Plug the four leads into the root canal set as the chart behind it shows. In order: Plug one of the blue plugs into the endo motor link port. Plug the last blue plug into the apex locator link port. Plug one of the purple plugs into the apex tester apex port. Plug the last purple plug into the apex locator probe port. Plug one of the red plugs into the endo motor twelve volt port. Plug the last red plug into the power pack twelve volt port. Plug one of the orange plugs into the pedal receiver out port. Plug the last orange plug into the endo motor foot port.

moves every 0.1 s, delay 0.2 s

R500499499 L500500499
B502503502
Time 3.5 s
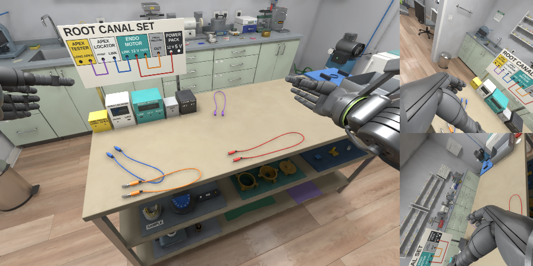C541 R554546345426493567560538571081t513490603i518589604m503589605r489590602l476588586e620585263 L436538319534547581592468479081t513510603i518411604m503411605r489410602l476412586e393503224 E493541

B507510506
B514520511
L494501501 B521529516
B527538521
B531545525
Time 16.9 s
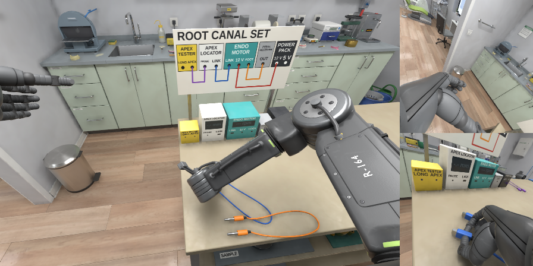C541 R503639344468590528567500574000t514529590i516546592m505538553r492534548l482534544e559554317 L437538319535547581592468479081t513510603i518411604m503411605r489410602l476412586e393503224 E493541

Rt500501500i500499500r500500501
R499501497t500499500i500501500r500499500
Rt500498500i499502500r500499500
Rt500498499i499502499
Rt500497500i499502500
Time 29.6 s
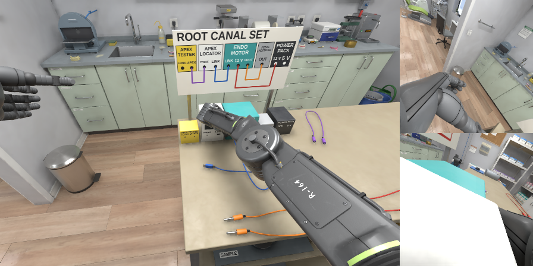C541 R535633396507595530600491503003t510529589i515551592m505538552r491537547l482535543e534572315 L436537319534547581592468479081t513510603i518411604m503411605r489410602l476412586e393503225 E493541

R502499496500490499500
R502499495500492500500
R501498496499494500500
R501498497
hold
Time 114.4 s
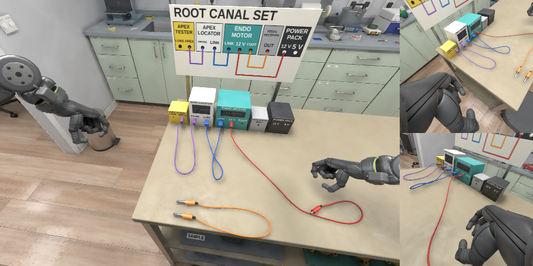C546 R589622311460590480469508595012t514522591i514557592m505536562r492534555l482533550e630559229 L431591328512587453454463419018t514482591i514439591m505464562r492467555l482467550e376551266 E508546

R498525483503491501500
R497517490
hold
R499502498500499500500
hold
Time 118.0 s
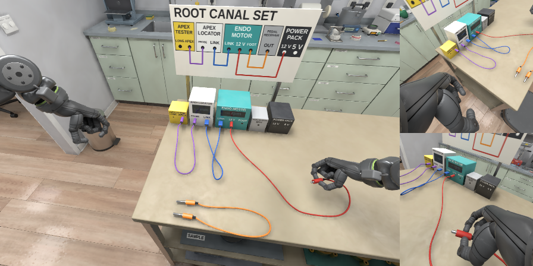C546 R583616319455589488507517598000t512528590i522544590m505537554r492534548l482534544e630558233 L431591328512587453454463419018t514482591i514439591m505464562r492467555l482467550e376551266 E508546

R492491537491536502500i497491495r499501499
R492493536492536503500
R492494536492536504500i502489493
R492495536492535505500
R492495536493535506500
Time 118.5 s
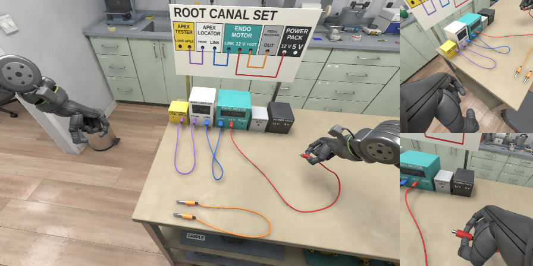C546 R580612335449586501553530580001t513528590i516546591m505537553r491535547l482535543e627557250 L431591328512587453454463419018t514482591i514439591m505464562r492467555l482467550e376551265 E508546

R491495537493535507500
R491497537494536508500
R491500538495536508500e475501543
R492506538496535508500e474502540
R492513538497535509500e471505540
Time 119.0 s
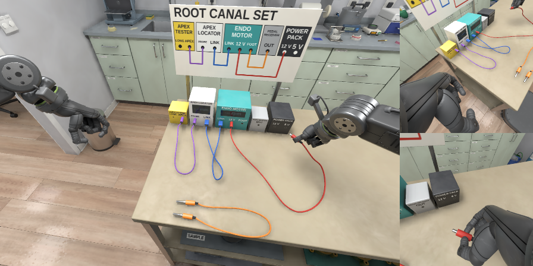C546 R576610349446582517578542546001t514528590i516546591m505537553r491535547l482535543e619557267 L431591328512587453454463419018t514482591i514439591m505464562r492467555l482467550e376551265 E508546

R494521536497534509500t501512494r500501500
R496529531498532508500
R498533525499528507500
R500535518500523506500
R501533513501517504500
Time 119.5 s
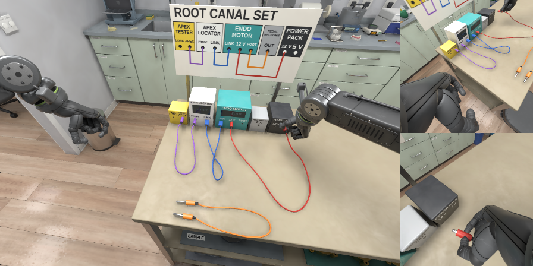C546 R574618365449577538584553504001t513528590i516546591m505537553r491536547l482535543e608561281 L431591327512587453454463419018t514482591i514439591m505464562r492467555l482467550e377551265 E508546

R501530509
R501523506501504501500
Rt501512494i503488492
hold
Rt500508497i502491495r500500499
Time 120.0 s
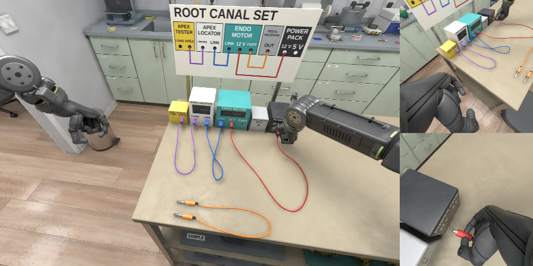C546 R574630371454575547581557489001t513528590i516546591m505537553r491536547l482535543e603567284 L431591327512587453454463419018t514482591i514439591m505464562r492467555l482467550e377551265 E508546

Rt500505498i501494497m500501499
hold
hold
hold
hold
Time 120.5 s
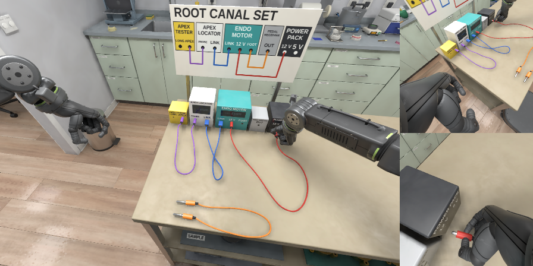C546 R574630371453575548581558489002t512527590i516546592m505538552r491536547l482535543e603568284 L431591327512587453454463419018t514482591i514439591m505464562r492467555l482467550e377551265 E508546

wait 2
R501500501499501500500
R502500502498502500500
R503500503497503500500
R504499503497504501500
R503499502497503501500
R503499502498503500500
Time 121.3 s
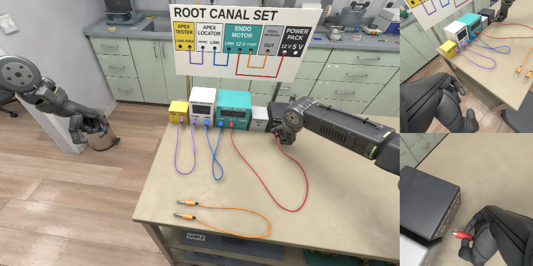C546 R575631372454576547581557486002t512527590i516546592m505538552r491536547l482535543e601568286 L431591327512587453454463419018t514482591i514439591m505464562r492467555l482467550e377551265 E508546

R503500502498502500500
R503500502498502500500
R502500503
R502499504
R501499504
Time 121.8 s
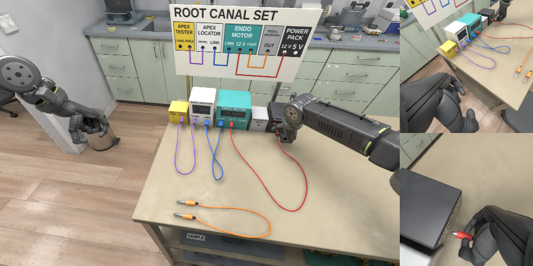C546 R576631373456577546580557481002t512527590i516546592m505538552r491536547l482535543e599568287 L431591327512587453454463419018t514482591i514439591m505464562r492467555l482467550e377551265 E508546

R501499503500501500500
R499498502497506500500
R498497501493510501500
R498497501494509501500t502506498i501493496
R499498500496506501500t502508497i502492495
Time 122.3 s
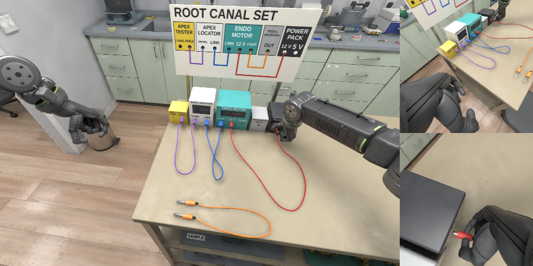C546 R576631375458579545578557475002t511527590i516546592m505538552r491536547l482535543e596568290 L431591327512587453454463419018t514482591i514439591m505464562r492467555l482467550e376551265 E508546

Rt502509496i502491494
Rt502510496i502490493
Rt503511495
Rt503512494i501488492
R500499501t504518490i503483487m500499501r500500501
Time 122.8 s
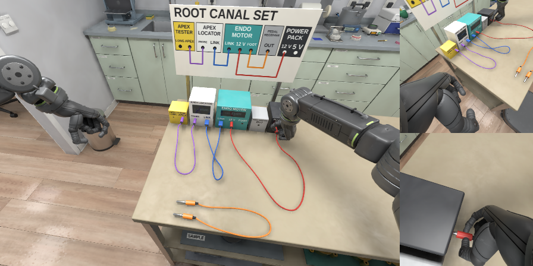C546 R575630375459580545576556469002t511528590i517546591m505538552r491536547l482535543e594568291 L431591327512587453454463419018t514482591i514439591m505464562r492467555l482467550e376551265 E508546

R500499503500501500500t506524484i505478480
R500499505t505522486i504479482
R501500506500501500500t506524485i505478480r500500499
R502500507
R501499508
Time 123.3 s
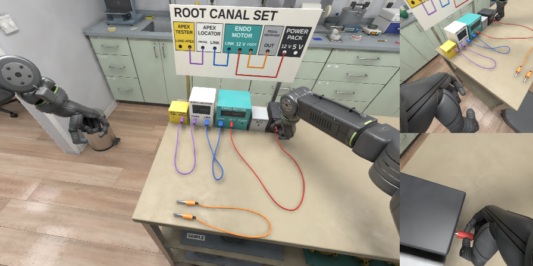C546 R575630377460580545576556468000t510529589i516546591m505537553r491536547l482535543e592568292 L431591328512587453454463419018t514482591i514439591m505464562r492467555l482467550e377551265 E508546

R501499509
R501498509
R501498509
Rt512521486i505478481r500501500
hold
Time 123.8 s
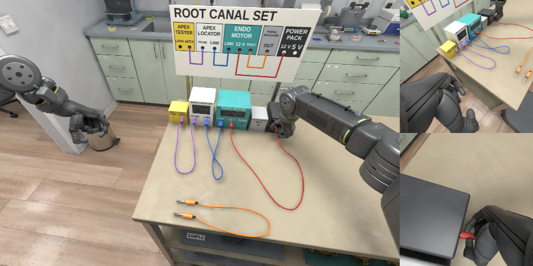C546 R576631379460580545576556467000t504532588i516546592m505537553r492536547l482535543e589569295 L431591328512587453454463419018t514482591i514439591m505464562r492467555l482467550e377551266 E508546

hold
R500499505
R500499505500500500500
hold
hold
R500499506
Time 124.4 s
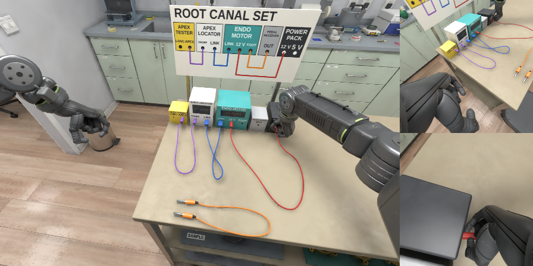C546 R576631380461580545576556467000t504533587i516546592m505537553r492536547l482535543e588569295 L431591328512587453454463419018t514482591i514439591m505464562r492467555l482467550e377551267 E508546

R500499508
hold
Rt514521486i506476480
hold
hold
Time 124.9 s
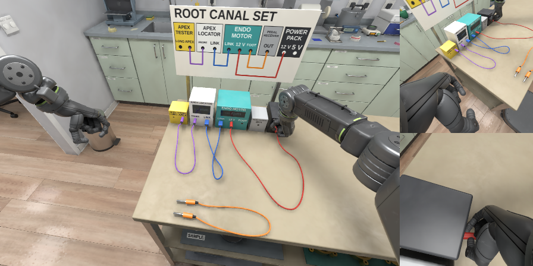C546 R576631380461580545576556467000t504533587i516546592m505537553r492537547l482535543e587569296 L431591328512587453454463419018t514482591i514439591m505464562r492467555l482467550e377551267 E508546

R500498507
R500498508
R500499509
R500499508
hold
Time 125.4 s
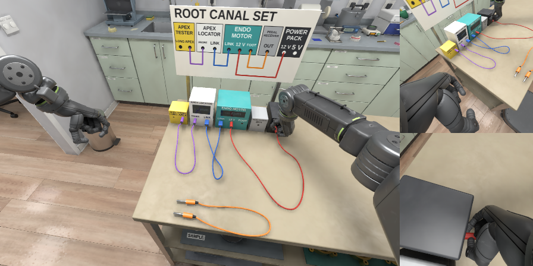C546 R576631381461580545576556467000t503533588i516546592m505537553r492537547l482535543e586569296 L431591328512587453454463419018t514482591i514439591m505464562r492467555l482467550e377551267 E508546

hold
R500499502
R500499499
R500499497
R499499496e506495498
hold
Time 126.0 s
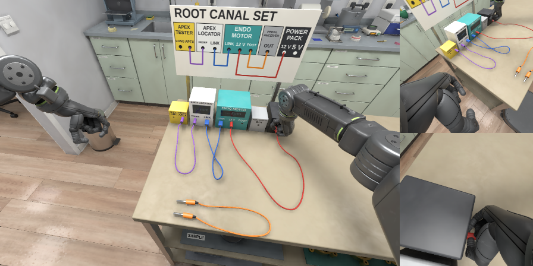C546 R576631380461580545576556467000t504533588i516546592m505537553r492536547l482535543e587569295 L431591328512587453454463419018t514482591i514439591m505464562r492467555l482467550e377551266 E508546

hold
hold
hold
hold
Rt507512494i503486492
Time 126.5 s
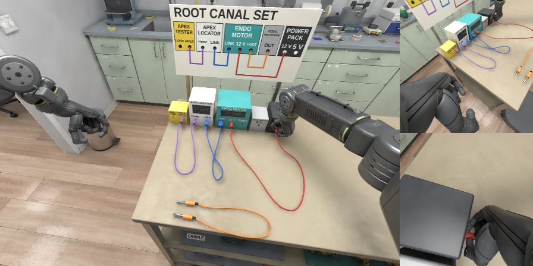C546 R576631379460580545576556467000t505532588i516546592m505537553r492536547l482535543e588567294 L431591327512587453454463419018t514482591i514439591m505464562r492467555l482467550e376551265 E508546

Rt499500500i500499500
Rt500499500i500501500
Rt500499499i500501499
Rt501499499i500501499
Rt501498499i500502499
Rt504493501i499507499m500499503r500498502l500500502
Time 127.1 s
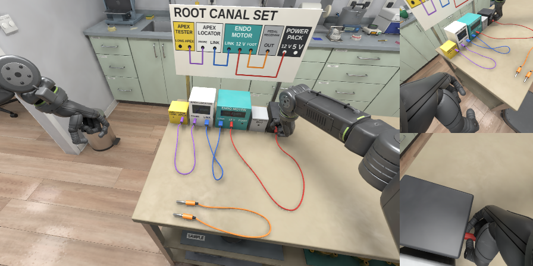C546 R576630379460580545576556467001t504529588i515549592m505537553r492536547l482535543e589567294 L431591327512587453454463419018t514482591i514439591m505464562r492467555l482467550e377551265 E508546

Rt507492502i499508499m500500505r500499502l500499503
Rt508496503i499505500m500500505r500498505l500498505
Ri500501500m500500505r500500504
Rm500500504r500499503l500500503
Rt502501500i500499500m500500504r500500502l501500501
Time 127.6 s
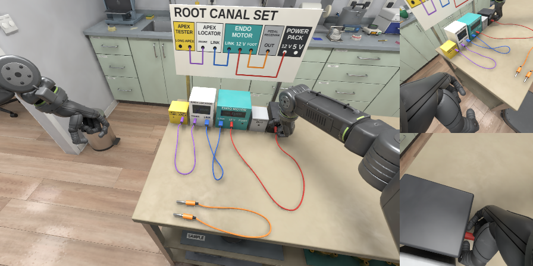C546 R576630379460580545576556467011t512523591i514556591m505537559r492534551l482533547e589567294 L431591327512587453454463419018t514482591i514439591m505464562r492467555l482467550e377551265 E508546

R501499498501499500500r500500502l501500501
R500499497502497500500t502502499r500500502
R500500496503495499500l500500501
R500500495505493499500r500500501l500500501
R500500494506492499500
